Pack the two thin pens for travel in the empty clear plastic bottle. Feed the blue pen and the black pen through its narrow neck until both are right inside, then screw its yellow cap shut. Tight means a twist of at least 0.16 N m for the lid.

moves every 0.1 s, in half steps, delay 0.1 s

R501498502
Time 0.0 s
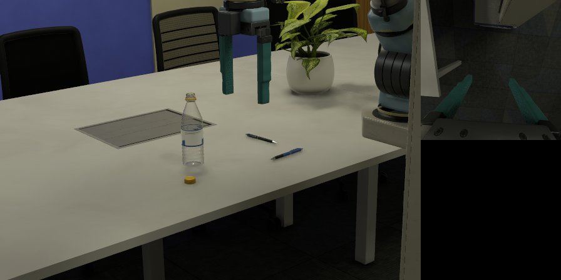C518 R517568533499600500560500420080e574493601

R504502516
R509508538
R513512566
R518516588500498500500
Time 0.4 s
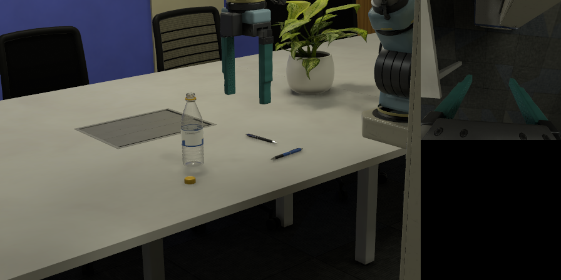C518 R518570540499600500560500420080e578490606

R521520602
R524524608
R525524609
R524524608500498500500
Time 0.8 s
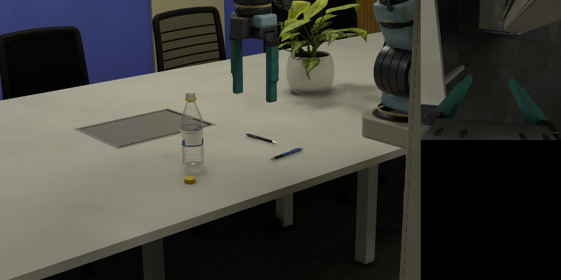C518 R523575563499600500561500421080e588484618

R522524609
R522526609
R522526609
R522526609
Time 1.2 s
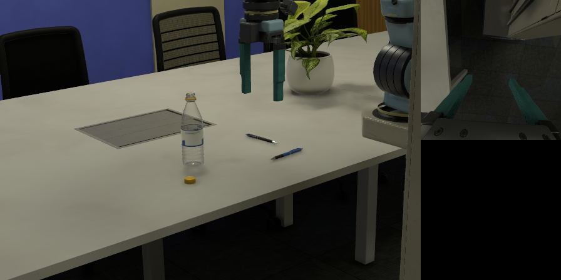C518 R528581586499600499562500421080e599481628

R524526608
R524526608502498499460
R522528609502498499460
R522528609500500500460
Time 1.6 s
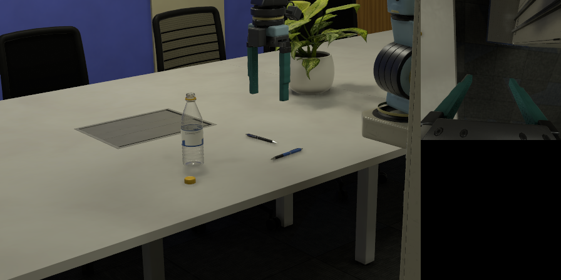C518 R533587609500600499563500422071e608480633

R522528609500500500464
R522528609
R521530607
R523530606
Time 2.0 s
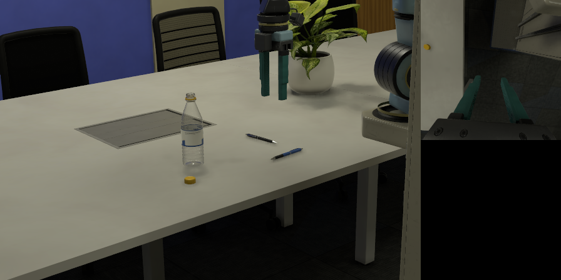C518 R538594632500600499563499422035e612480636

R523530606
R522532609
R522532609503498501500
R524532608
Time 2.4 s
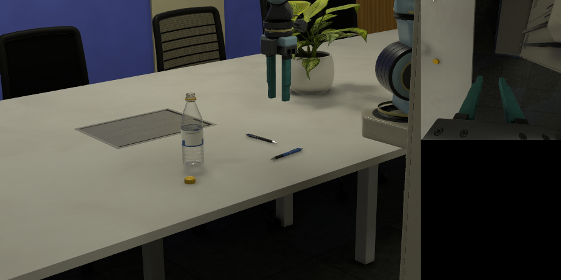C518 R543601655499600499563500422035e610480638

R523534606
R521534607502500499500
R521534607
R521536607
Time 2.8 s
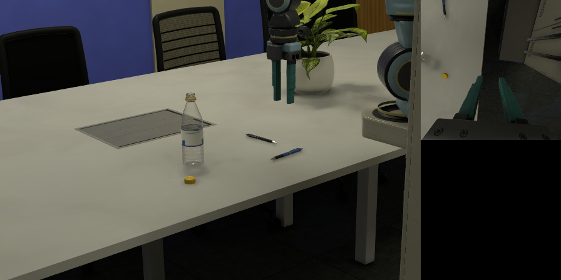C518 R548608678500600499563500422035e598481641

R522538604
R520538605
R522540604500498500500
R522540604
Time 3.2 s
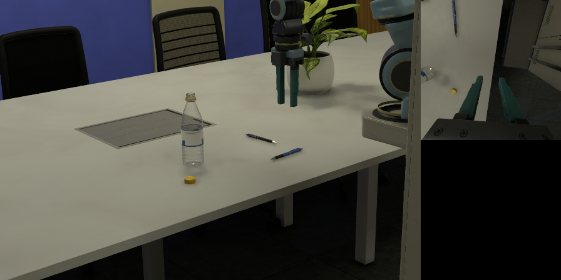C518 R553617700500600499563499423035e582486650

R522542604
R521544602503498501500e449540575
R522546600e457544577
R522546600
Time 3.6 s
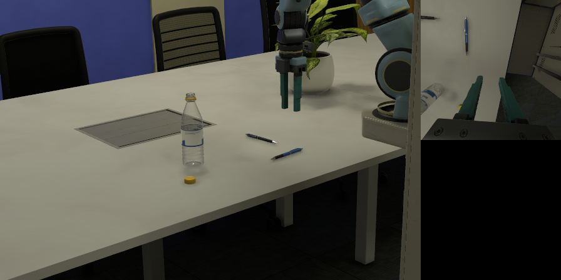C518 R558627723500600499564500423035e571494667

R522548600
R522552597
R521558593501498502500
R519562590
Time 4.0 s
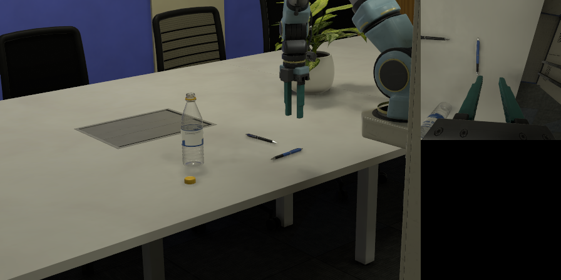C518 R562638744500600499565500424035e568506686

R517568582
R515574569e490570571
R510570549
R506556528
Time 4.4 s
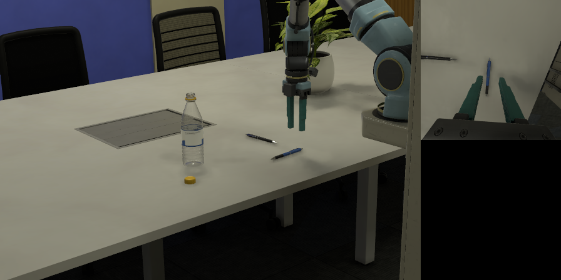C518 R565654759500600499565500424035e566521702

R504534512
hold
R499500498
hold
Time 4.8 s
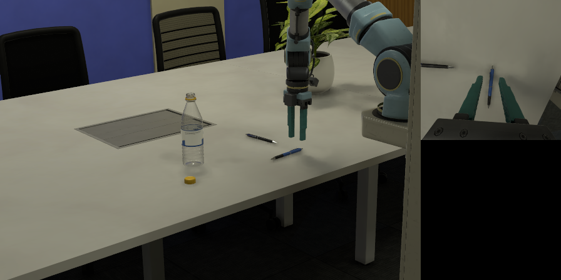C518 R566658760500600500565500424035e566524705

R500498500
hold
hold
R500496500
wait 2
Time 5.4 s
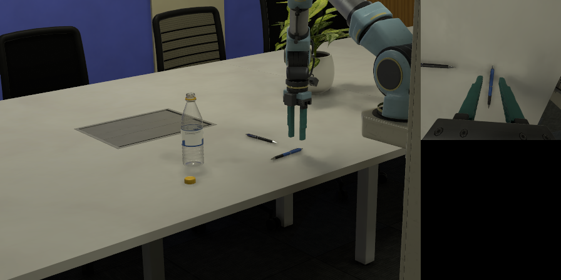C518 R566658761500600500565500424035e566524705

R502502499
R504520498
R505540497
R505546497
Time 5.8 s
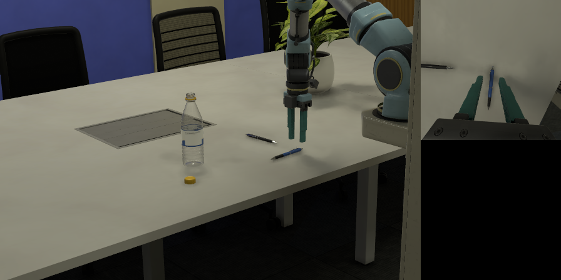C518 R566662760500600500565500424035e566527707

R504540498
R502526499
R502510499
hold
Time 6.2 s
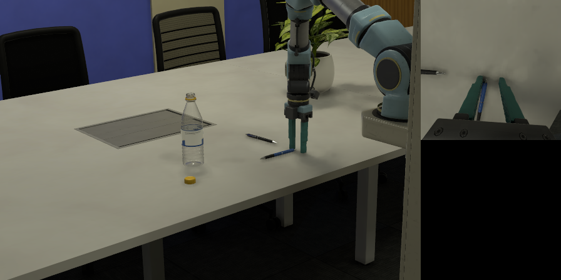C518 R567668760500600500565500424035e567531710

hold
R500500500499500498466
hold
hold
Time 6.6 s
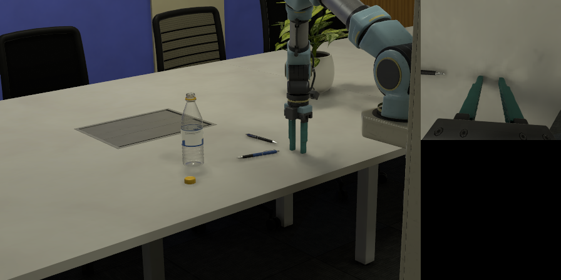C518 R566669760500600500565499424024e566531710

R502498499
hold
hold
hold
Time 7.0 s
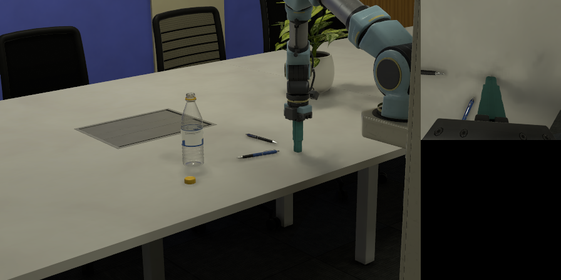C518 R567669760500600500565499424000e566531710

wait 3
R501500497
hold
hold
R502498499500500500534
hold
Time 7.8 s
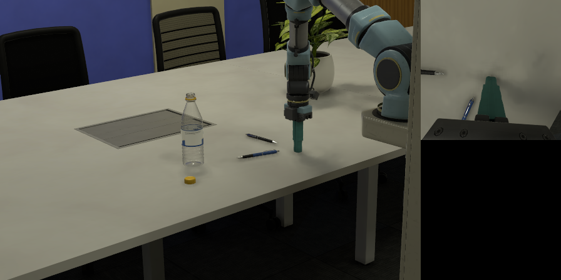C518 R567669760500600500565499424000e566531710

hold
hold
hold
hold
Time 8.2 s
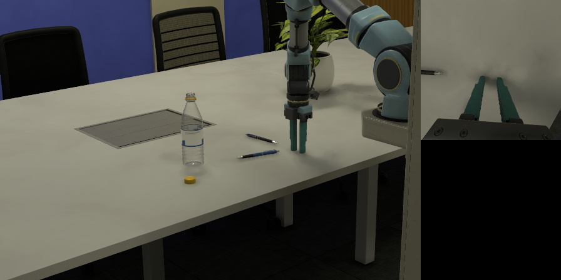C518 R567669760501600500565499424033e566531710

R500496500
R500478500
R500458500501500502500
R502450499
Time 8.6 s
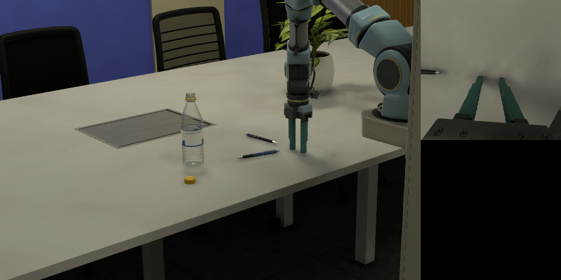C518 R567666760500600500565500424034e567528708

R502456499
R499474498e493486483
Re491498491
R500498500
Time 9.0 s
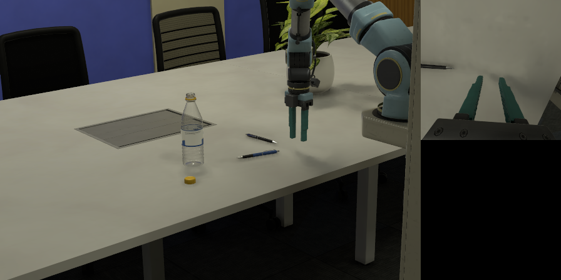C518 R567659760500600500565500424034e566524705

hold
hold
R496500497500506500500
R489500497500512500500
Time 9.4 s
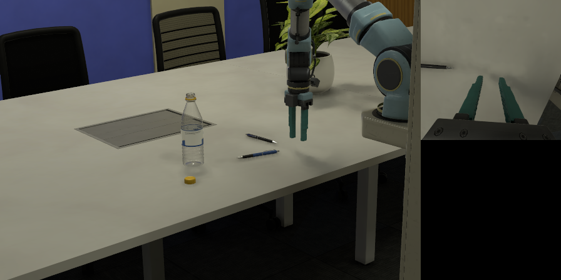C518 R566659760500600500564500423034e566524705

R475500495500520500500
R463502495500526500500
R453508493499530498500
R446514493499530498500
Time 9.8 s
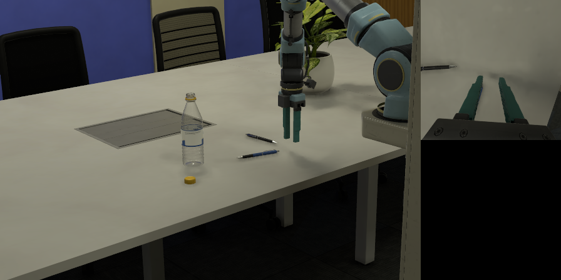C518 R559660759500600500549500413034e560527702

R441524491502524499500
R448532492502514499500
R464534492500506500500
R482528496
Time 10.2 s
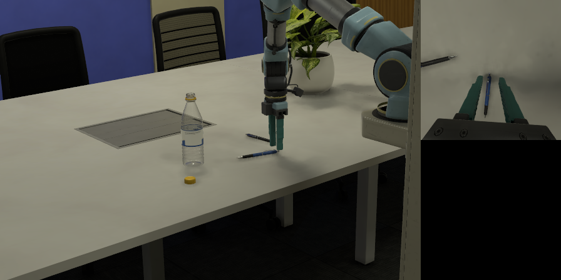C518 R548666757501600500538500407034e552533701

R495516498
R498506501
R500502500
hold
